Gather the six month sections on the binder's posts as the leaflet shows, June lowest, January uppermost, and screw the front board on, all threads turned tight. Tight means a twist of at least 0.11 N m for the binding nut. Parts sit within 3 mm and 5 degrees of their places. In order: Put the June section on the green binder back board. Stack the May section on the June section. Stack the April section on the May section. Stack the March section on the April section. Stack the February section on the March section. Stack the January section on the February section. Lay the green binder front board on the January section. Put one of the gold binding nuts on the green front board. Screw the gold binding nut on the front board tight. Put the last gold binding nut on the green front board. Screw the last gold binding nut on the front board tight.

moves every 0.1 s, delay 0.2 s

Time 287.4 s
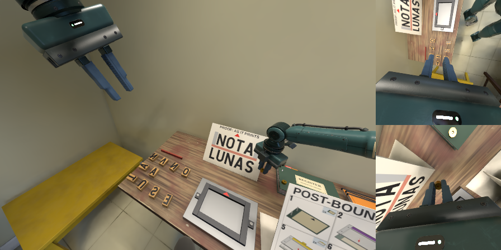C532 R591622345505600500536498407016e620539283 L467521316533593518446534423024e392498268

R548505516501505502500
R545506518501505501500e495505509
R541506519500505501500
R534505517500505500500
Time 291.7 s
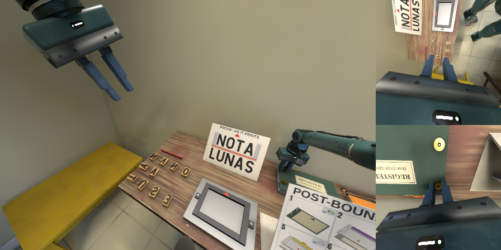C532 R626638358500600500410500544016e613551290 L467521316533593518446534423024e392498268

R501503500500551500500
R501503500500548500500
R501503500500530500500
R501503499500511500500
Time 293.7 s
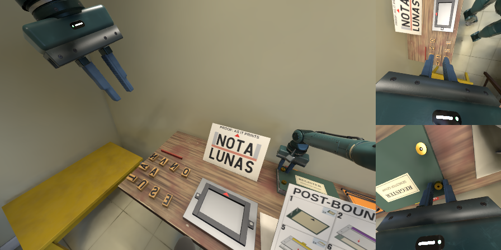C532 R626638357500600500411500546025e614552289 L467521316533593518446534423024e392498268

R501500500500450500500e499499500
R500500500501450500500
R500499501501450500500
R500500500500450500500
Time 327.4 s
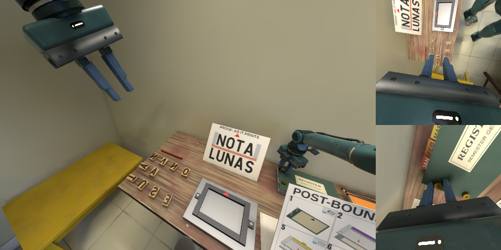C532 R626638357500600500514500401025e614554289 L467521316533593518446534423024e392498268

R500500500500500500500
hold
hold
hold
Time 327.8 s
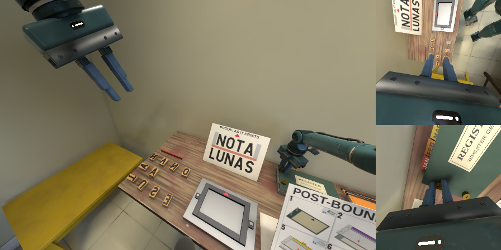C532 R626638357500600500514500401016e614554289 L467521316533593518446534423024e392498268

R500501500500504500500
R500501500500512500500
R500501500500526500500
R500501500500542500500e500498500
R500501500500552500500
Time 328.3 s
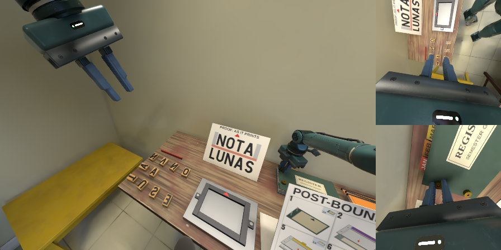C532 R626638357500600500501500400016e614554289 L467521316533593518446534423024e392498268

R500501500500555500500
R500501500500555500500e499497502
R500501499500555501500
R500501499500555501500
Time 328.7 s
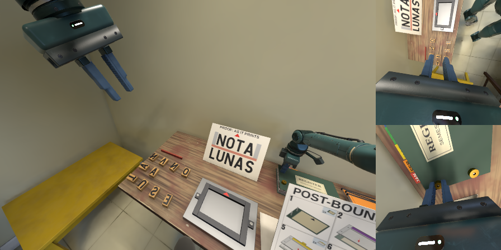C532 R626638357500600500431500428016e614553289 L467521316533593518446534423024e392498268

R500501499499555500500
R500501499499556501500e498498503
R500501499499556501500
R500501499499556500500
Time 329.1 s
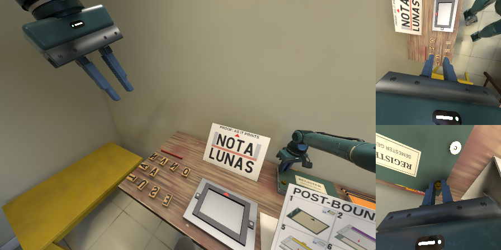C532 R626638357500600500400500501016e614552289 L467521316533593518446534423024e392498268

R500501499499555500500
R500501499499555500500e498498502
R500502499499555501500
R500502499500543501500
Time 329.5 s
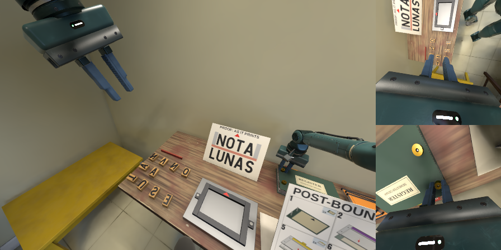C532 R626638357500600500442500581016e613551290 L467521316533593518446534423024e392498268

R500501499500521500500
hold
hold
R500501499499500500510
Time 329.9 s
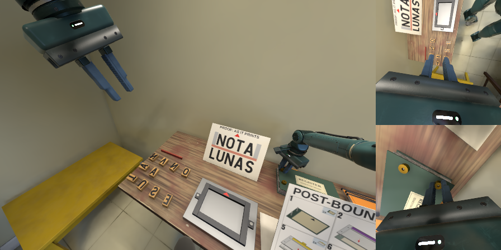C532 R626638357500600500478500597016e613551290 L467521316533593518446534423024e392498268

R500501499499500500509
hold
hold
R500500501501498500500
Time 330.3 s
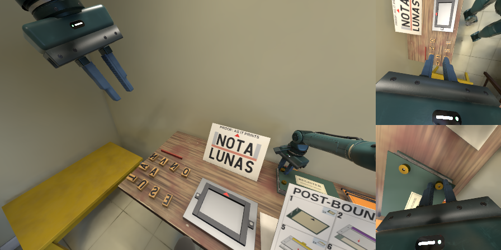C532 R626639357500600499478501598025e613551290 L467521316533593518446534423024e392498268

R500500501501492500500
R500499500500483500500e499497501
R499499500500470500500
R499500501500458500500
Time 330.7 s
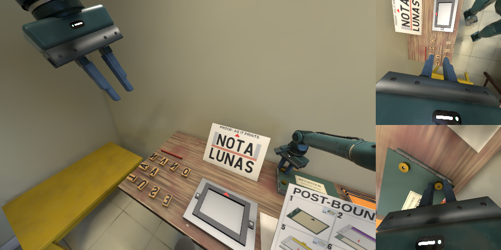C532 R626639357500600500470500595025e613551290 L467521316533593518446534423024e392498268

R500501500500453500500
R501500500501453500500
R501500499500453500500e500498499
R500500500500453500500
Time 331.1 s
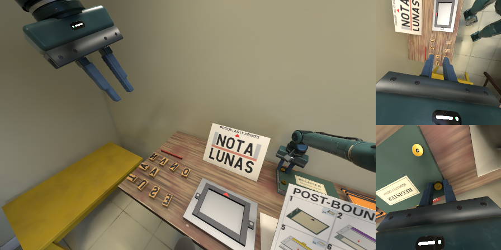C532 R626639357500600500420500560025e613552290 L467521316533593517446534423024e392498268

R499499501501452500500
R500500500500456500500
R501500500500472500500
hold
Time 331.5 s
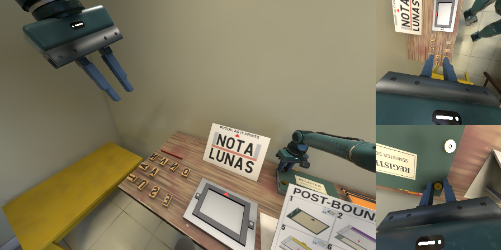C532 R626639357500600500401500486025e614553289 L467521316533593518446534423024e392498268

hold
R500500500500500499492
hold
R500500500500501500492
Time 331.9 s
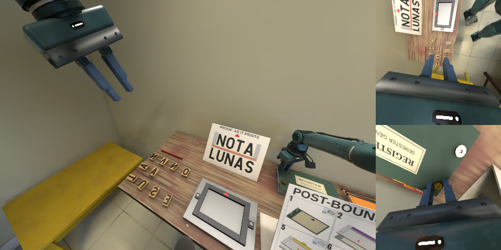C532 R626639357500600500403500477020e614553289 L467521316533593518446534423024e392498268

hold
R500500500500501500493
R500501500500508500493
R500501500500516500500
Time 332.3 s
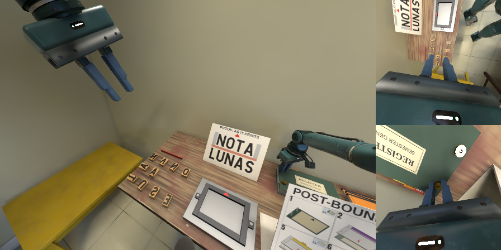C532 R626639357500600500402500478016e614553289 L467521316533593518446534423024e392498268

R500501500500520500500
R500501500500523500500e499497501
R500501500500525500500
R500501500500526500500
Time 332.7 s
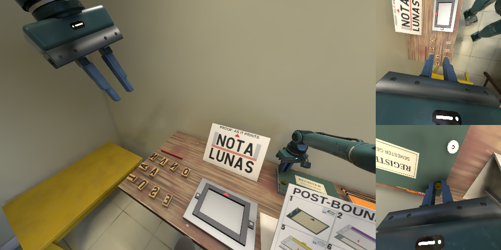C532 R626639357500600500400500506016e614552289 L467521316533593518446534423024e392498268

R500502500500527501500
R500502499500527501500
R500501499500527500500
R500501500499527500500
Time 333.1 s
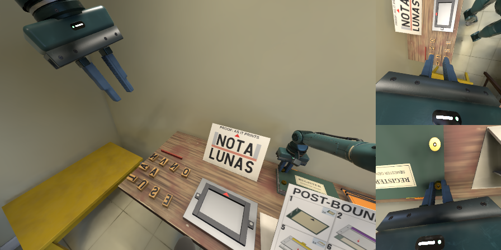C532 R626639357500600500410500544016e614552289 L467521316533593518446534423024e392498268

R500501500499527500500e497498503
R500501500500525500500
R500501500500516500500
hold
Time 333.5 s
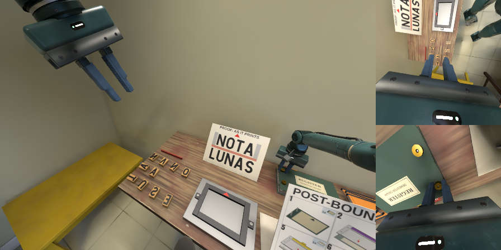C532 R626639357500600500433500574017e613552290 L467521316533593518446534423024e392498268

hold
R500501500500500500510
hold
hold
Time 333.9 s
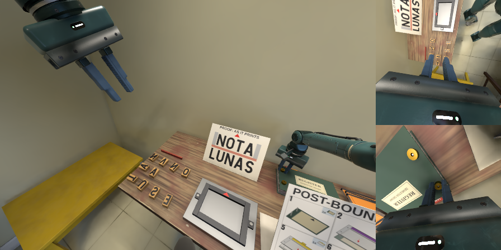C532 R626639357500600500437500578020e613552290 L467521316533593518446534423024e392498268

hold
R500498500500500500513
R500491500
R499482498
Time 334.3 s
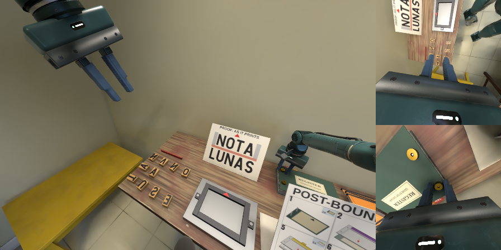C532 R626639357500600500437500578036e613552290 L467521316533593518446534423024e392498268

R496474493
R493469486
R490466481e520474476 Le500500499
R488465478e519476473
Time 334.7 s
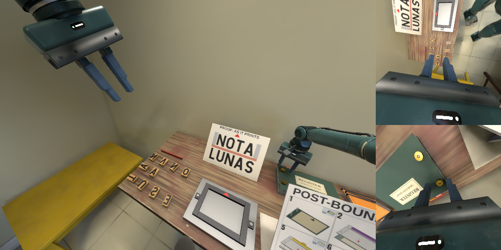C532 R624628354500600500437500578040e619545284 L467521316533593517446534423024e392498268

R487466477e517482473
R487468478e514486475
R489473480
R491479484
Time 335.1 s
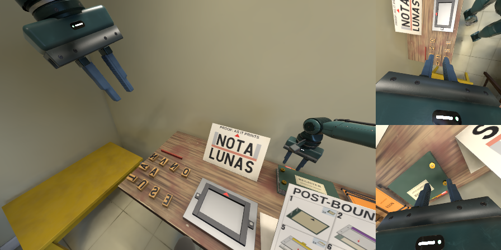C532 R619613345501600500437500578040e626536273 L467521316533593517446534423024e392498268

R495488491
hold
R500500500
hold
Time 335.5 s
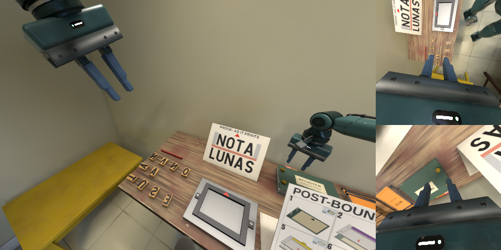C532 R617607341501600500437500578040e629534268 L467521316533593518446534423024e392498268

hold
hold
hold
hold
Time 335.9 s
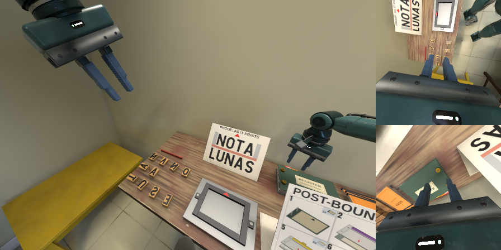C532 R617607341500600500437500578040e629534268 L467521316533593518446534423024e392498268

hold
hold
hold
hold
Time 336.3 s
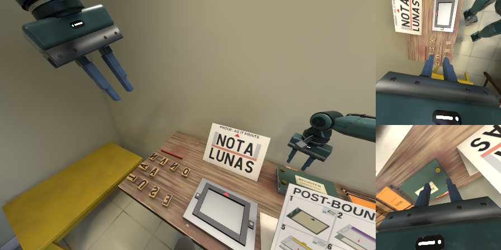C532 R617607341500600500437500578040e629534268 L467521316533593518446534423024e392498268

done
